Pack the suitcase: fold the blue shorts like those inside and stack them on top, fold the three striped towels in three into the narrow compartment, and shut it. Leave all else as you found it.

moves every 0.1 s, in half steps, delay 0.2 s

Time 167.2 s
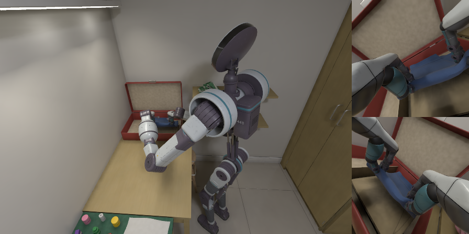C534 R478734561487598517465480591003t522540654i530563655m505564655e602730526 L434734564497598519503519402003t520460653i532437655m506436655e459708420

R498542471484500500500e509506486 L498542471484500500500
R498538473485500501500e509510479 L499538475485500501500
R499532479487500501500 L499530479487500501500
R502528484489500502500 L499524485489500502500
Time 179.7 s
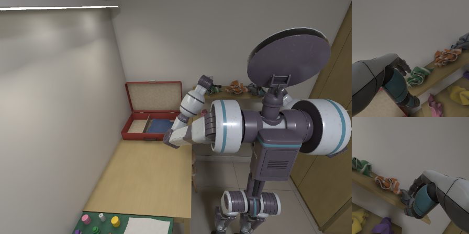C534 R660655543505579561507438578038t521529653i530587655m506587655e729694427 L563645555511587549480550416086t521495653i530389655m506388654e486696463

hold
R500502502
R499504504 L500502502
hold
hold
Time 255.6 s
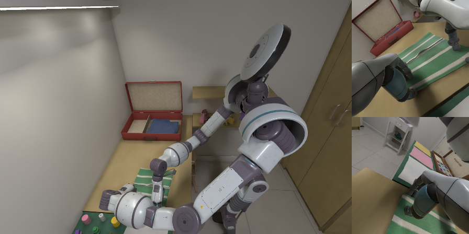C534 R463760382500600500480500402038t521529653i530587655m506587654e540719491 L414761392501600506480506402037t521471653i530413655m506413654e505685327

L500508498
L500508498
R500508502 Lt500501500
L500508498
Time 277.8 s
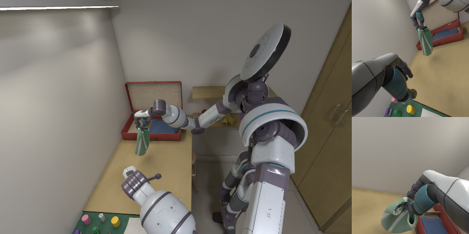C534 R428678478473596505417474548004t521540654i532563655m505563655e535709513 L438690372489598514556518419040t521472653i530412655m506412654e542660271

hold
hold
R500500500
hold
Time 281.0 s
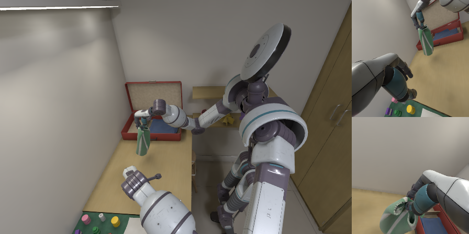C534 R428678479473596505417474549003t521540654i532563655m505564655e535709513 L438690372489598514556518419040t521472653i530412655m506412654e542660271

B533491498
B545488497
B553486496
B554485495
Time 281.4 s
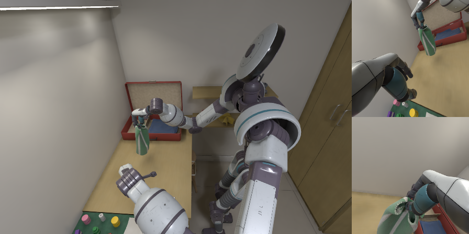C534 R417677484472596506417473549003t521540654i532563655m505564655e523709518 L426690377489598515555518419040t521472653i530412655m506412654e529660276

B550486496
B540489497
B527493498
B512497499
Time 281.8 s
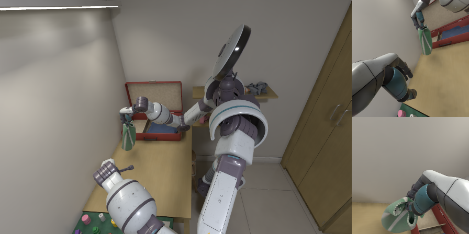C534 R394679495473596505418474550003t521539654i532563655m505564655e503709527 L402691388490598514554517418040t521472653i530412655m506412654e505660284

hold
hold
R507494497
hold
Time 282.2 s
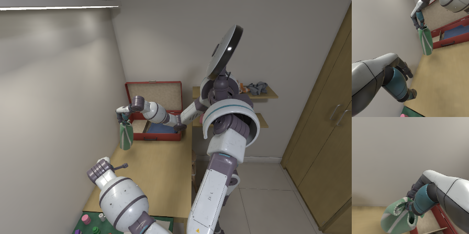C534 R393678495473596506418474551003t521540654i532563655m505564655e500709528 L401690389490598515554518418040t521472653i530412655m506412654e502660286

hold
hold
hold
hold
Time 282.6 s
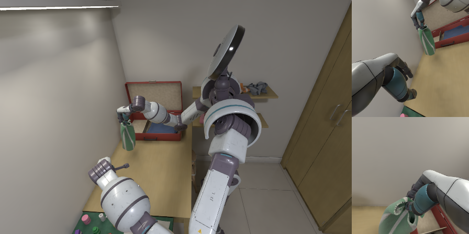C534 R392678496473596506418474551003t521540653i532563655m505564655e500709528 L400691389490598515554518418040t521472653i530412655m506412654e502660286

hold
hold
hold
hold
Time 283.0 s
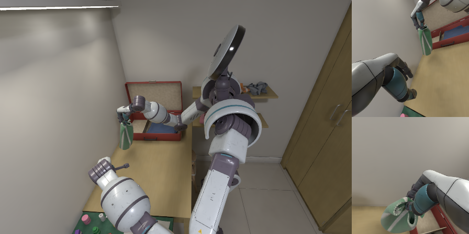C534 R393678495473596506418474551003t521540653i532563655m505564655e500709528 L401690389490598515554518418040t521472653i530412655m506412654e502660286

hold
hold
hold
hold
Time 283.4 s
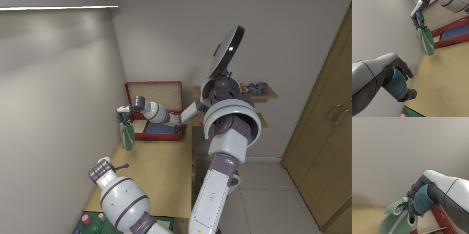C534 R393678495473596506418474551003t521540653i532563655m505564655e500709528 L400690389490598515554518418040t521472653i530412655m506412654e502660286

hold
hold
hold
hold
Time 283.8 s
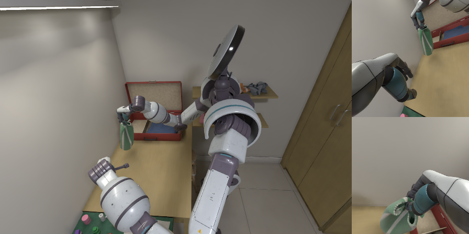C534 R393678496473596506418474551003t521540653i532563655m505564655e500709528 L400690389490598515554518418040t521472653i530412655m506412654e502660286

hold
hold
hold
hold
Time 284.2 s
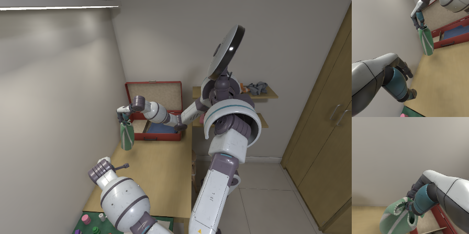C534 R393678495473596506418474551003t521540653i532563655m505564655e500709528 L401690389490598515554518418040t521472653i530412655m506412654e502660286

hold
hold
hold
hold
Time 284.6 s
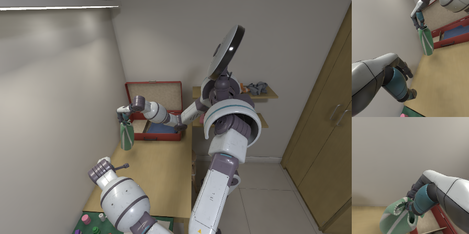C534 R393678496473596506418474551003t521540653i532563655m505564655e500709528 L400690389490598515554518418040t521472653i530412655m506412654e502660286

hold
hold
hold
hold
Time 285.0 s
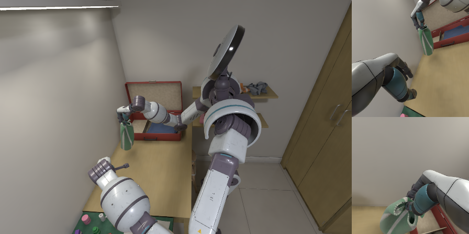C534 R393678496473596506418474551003t521540653i532563655m505564655e500709528 L400690389490598515554518418040t521472653i530412655m506412654e502660286

hold
hold
hold
hold
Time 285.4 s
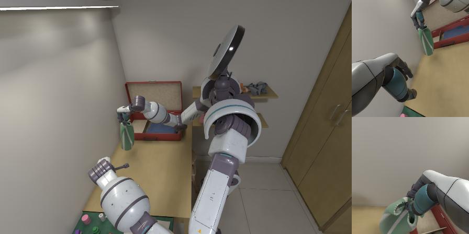C534 R393678496473596506418474551003t521540653i532563655m505564655e500709528 L400690389490598515554518418040t521472653i530412655m506412654e502660286

hold
hold
hold
R500496502
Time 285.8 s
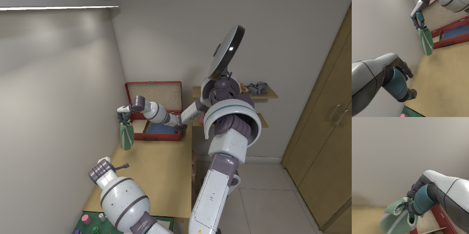C534 R393678496473596506418474551003t521540653i532563655m505564655e500709528 L400690389490598515554518418040t521472653i530412655m506412654e502660286

R497488514500504502500
R495482530497508503500
R494480546495512503500
R491480557495516503500
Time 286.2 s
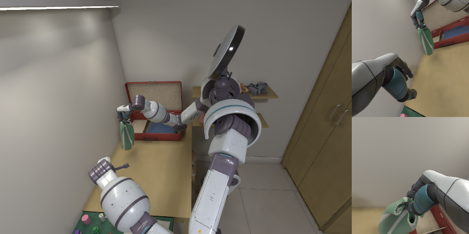C534 R392676499472596506420473553003t521540653i532563655m505564655e499709528 L400690389490598515554518418040t521472653i530412655m506412654e502660286

R491478568495518505500
R490478572495520505500
R491480576495520505500e497488522
R493484576495522505500e501488525
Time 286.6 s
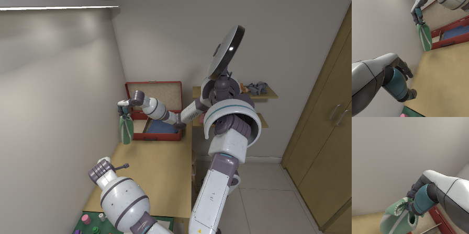C534 R390671513470595505428474564003t520540653i532563655m505564655e499707531 L400690389490598515554518418040t521472653i530412655m506412654e502660286

R497490579497522505500
R497494577497524505500
R499500576500526502500
R499500576500526502500
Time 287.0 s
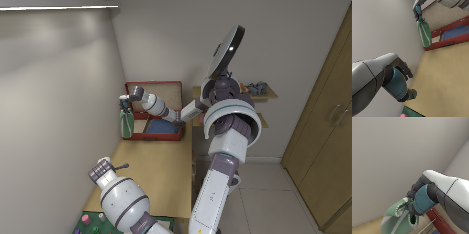C534 R389669530467594507441474576003t519540653i532563655m505564655e499705535 L401690389490598515554518418040t521472653i530412655m506412654e502660286

R499500578500526502500
R499502578502528502500e500488520
R499502578502528502500e497486522
R499504578500528500500e496488518
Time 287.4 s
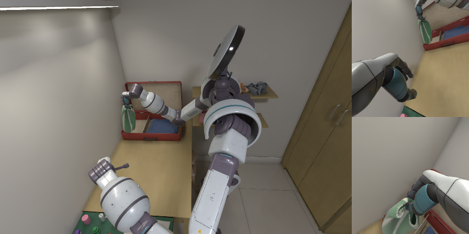C534 R389669545468594511455474585003t519540653i531562655m505564655e499704537 L400690389490598515554518418040t521472653i530412655m506412654e502660286

R501506576500528500500
R503504577502528502500
R503504577502526502500
R506506575500526502500
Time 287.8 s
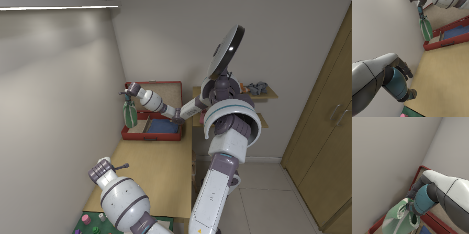C534 R389670562470594518474474593003t518540653i531562655m505564655e498701541 L400690389490598515554518418040t521472653i530412655m506412654e502660286

R505508577500524500500e500486520
R506514575502520498500
R508516576502516498500
R506520573500514498500
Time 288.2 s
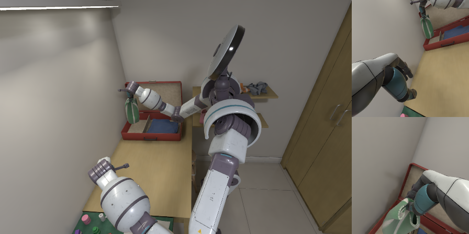C534 R390672580474594523492474596003t517540653i531562655m505565655e498699544 L400690389490598515554518418040t521472653i530412655m506412654e502660285

R506524573500516498500
R505532571500516498500e506492518
R504542564501514496500e509494516
R504548554501514494500e506496510
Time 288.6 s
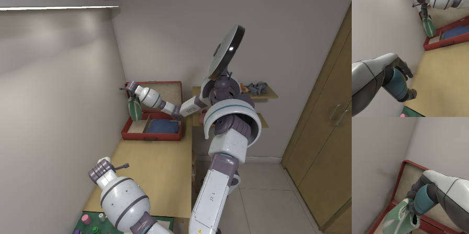C534 R391678598479594526504475597003t517540653i531562655m505565655e499696549 L401690389490598515554518418040t521472653i530412655m506412654e502660285

R502554537501510494500
R499554522500506492500
R500544510500502492500
R501528504
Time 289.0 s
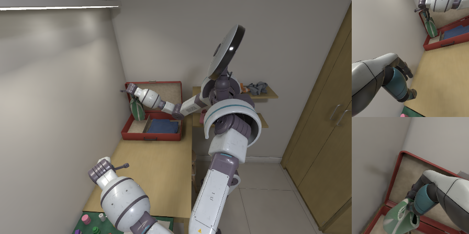C534 R392690607486595527510474596003t516540653i531562655m505565655e500696550 L401690389490598515554518418040t521472653i530412655m506412654e502660286

R502514502
R500504500
hold
hold
